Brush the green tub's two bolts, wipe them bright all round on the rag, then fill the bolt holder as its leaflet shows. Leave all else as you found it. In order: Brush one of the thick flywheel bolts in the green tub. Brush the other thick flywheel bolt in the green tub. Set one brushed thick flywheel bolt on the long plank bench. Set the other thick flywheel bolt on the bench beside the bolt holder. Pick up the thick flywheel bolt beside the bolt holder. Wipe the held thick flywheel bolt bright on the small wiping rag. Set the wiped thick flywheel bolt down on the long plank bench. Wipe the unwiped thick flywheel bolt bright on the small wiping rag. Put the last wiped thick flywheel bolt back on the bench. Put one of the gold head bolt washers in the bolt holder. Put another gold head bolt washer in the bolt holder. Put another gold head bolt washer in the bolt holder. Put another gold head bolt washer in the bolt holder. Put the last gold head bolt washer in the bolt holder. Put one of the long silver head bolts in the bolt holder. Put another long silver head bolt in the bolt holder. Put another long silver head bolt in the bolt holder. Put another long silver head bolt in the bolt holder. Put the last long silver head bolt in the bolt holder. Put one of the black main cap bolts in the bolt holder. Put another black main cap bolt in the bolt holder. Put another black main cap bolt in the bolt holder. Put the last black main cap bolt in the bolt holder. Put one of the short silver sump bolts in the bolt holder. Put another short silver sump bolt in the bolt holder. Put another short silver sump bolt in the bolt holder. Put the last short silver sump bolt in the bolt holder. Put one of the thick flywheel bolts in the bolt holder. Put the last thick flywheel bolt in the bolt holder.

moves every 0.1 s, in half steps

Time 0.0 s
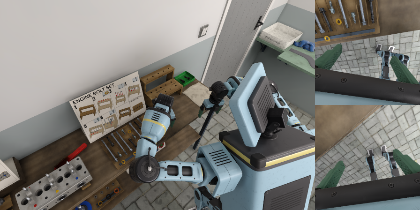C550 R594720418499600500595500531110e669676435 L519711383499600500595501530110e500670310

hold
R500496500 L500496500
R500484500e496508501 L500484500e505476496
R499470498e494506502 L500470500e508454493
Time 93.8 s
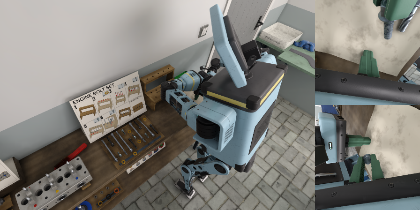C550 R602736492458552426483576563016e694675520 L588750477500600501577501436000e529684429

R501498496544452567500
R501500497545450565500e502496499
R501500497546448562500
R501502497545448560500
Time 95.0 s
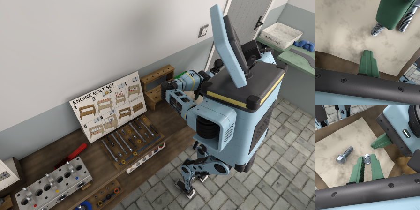C550 R602737490456567440427434481016e699673517 L588750477500600501577501436000e529684429

R499498498535460545500
R500500500525472533500
R500500500516482520500
R500500500507492508500
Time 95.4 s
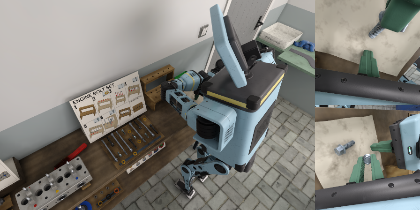C550 R602736490453567443448426456016e701672516 L588750477500600501577501436000e529684429

hold
hold
R500512500500500500500e493500505
R500524500
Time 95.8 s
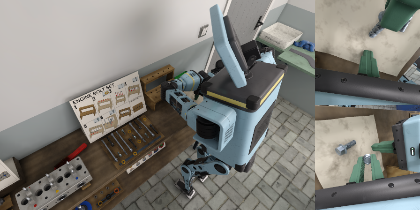C550 R602738490453567443449426456016e700672517 L588750477500600501577501436000e529684429

R498524501
R500520500
hold
hold
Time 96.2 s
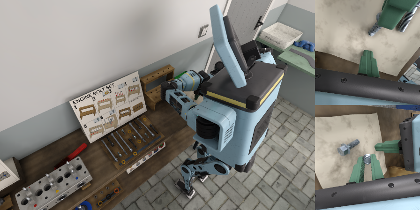C550 R602741490452567443449426456016e699673517 L588750477500600501577501436000e529684429

hold
R500504500
R503506503499504496500
R516504520484524478500
R529500538467548457500
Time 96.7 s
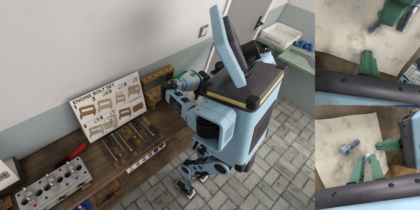C550 R603741492452566442442427465016e700672517 L588750477500600501577501436000e529684429

R535498549460558449500
R536498551459560447500
R536500551459560445500
R528498543460556449500
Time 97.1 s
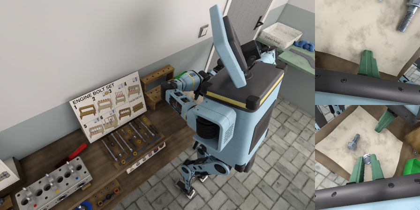C550 R611740502452566443414453518016e703668515 L588750477500600501577501436000e529684429

R499490504476536468500
R467486463
R441494432
R435506426
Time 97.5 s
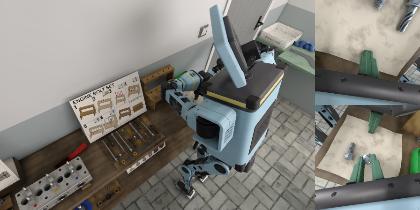C550 R605738496452567443412468536016e701670516 L588750477500600501577501436000e529684429

R459510451
R489508487497504497500
R514504520481526477500
R528502543466548459500
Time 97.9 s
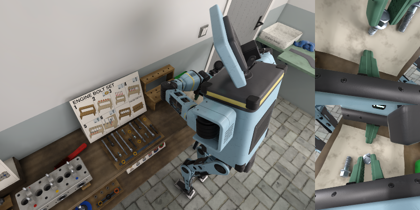C550 R601740492452566443414476545016e699674518 L588750477500600501577501436000e529684429

R535504555460558449500
R536504557459560447500
R538504558459560447500
R534502552461556451500
